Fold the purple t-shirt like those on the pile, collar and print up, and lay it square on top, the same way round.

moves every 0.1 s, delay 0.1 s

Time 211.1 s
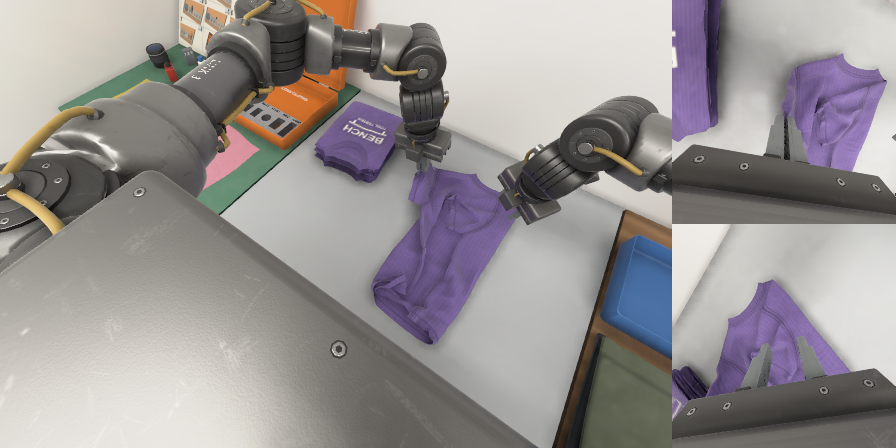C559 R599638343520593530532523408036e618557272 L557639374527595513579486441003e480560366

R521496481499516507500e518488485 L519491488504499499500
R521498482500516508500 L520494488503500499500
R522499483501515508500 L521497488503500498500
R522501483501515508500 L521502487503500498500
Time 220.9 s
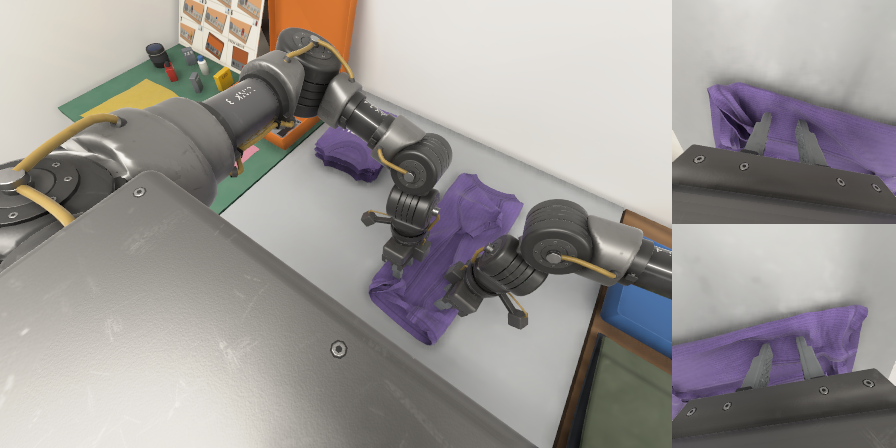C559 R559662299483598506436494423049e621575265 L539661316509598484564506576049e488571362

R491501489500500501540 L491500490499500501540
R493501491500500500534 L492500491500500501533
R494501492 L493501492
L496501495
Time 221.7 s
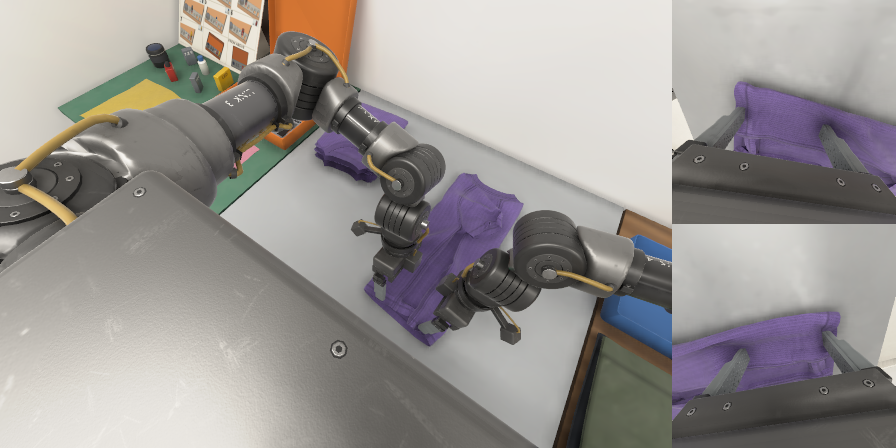C559 R555661294483598506436494423102e620576266 L535661311510598484564506576103e487572362

hold
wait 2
R497502496499500501503 L497501496
R494502493 L494502493
R491502488 L490502489
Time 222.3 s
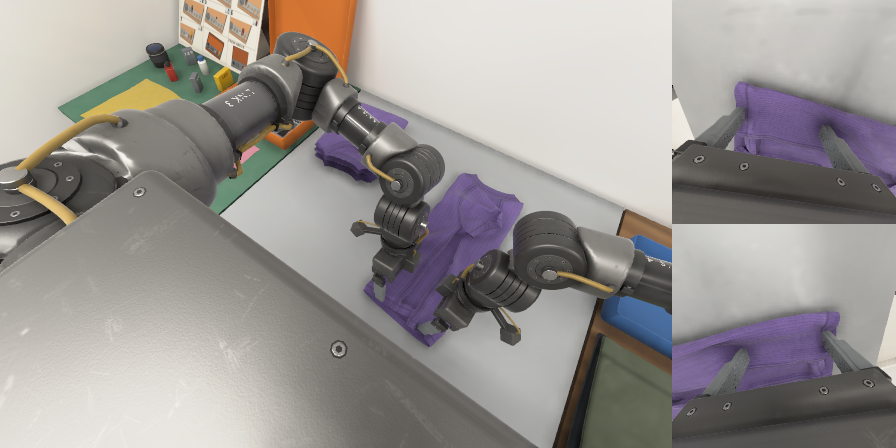C559 R554661293482598506436494423105e620577266 L534661310510598484564506577104e487573362

R488502485 L488502486
R485502482499500500497 L485501482
R484502480 L484501480
R483502479499500501496e492504505 L482502479
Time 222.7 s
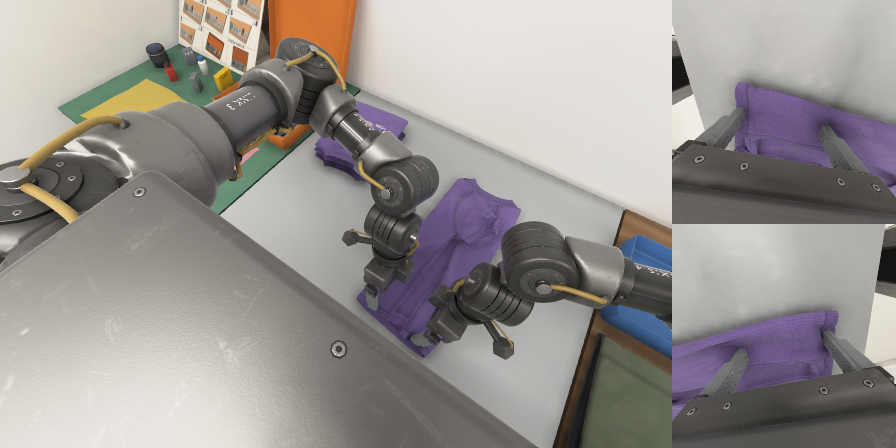C559 R549661287483598506436494423102e617579267 L529661304510598484564506577103e487575361

R482502479e491499508 L481502479
R481502478499500501503e488496512 L481501478
R481502478e486499512 L481501478
R482502478 L482501479
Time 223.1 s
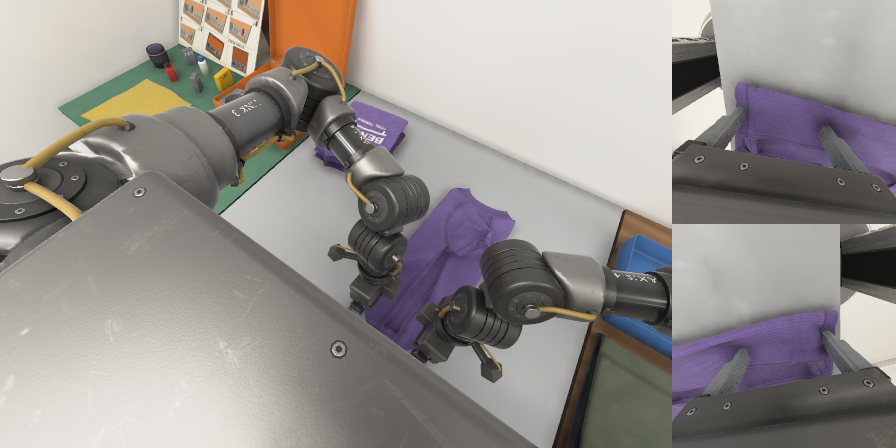C559 R542661279483598507436494423101e613578272 L522661295510598484564506577104e490577359

R483502479 L483501480
R485502480 L484502481
R487502483 L486501484
R489502487e490502506 L489501488
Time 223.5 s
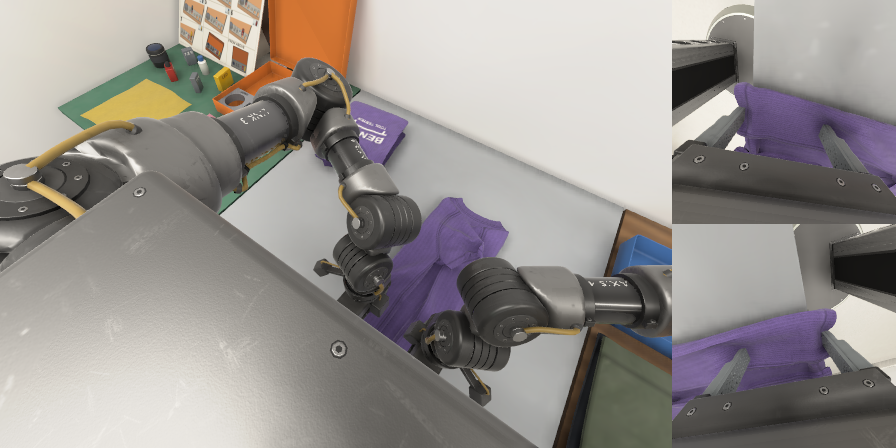C559 R536661272483598507436494423105e607580275 L516661288510598485564505576104e493580357

R492502490e491498506 L492501491
Re496497503 L495501494
R498502497
hold
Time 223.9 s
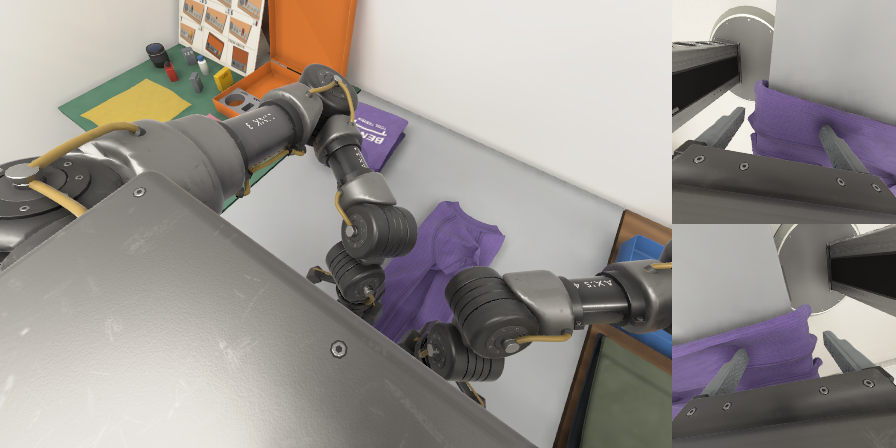C559 R534661269483598507436494423104e604578277 L514661286510598484564506576104e495581355

hold
hold
hold
hold
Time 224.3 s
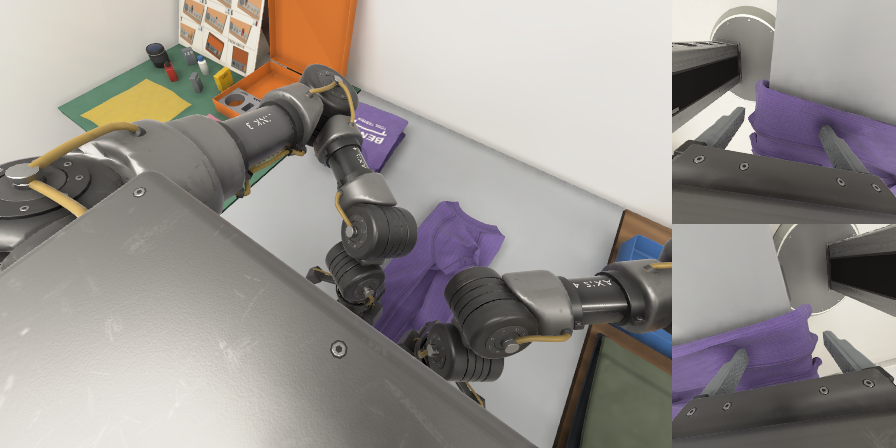C559 R534661269483598507436494423104e604578277 L514661286510598484564506576104e495581355

hold
hold
hold
hold
R499497499 L499497500e502493501
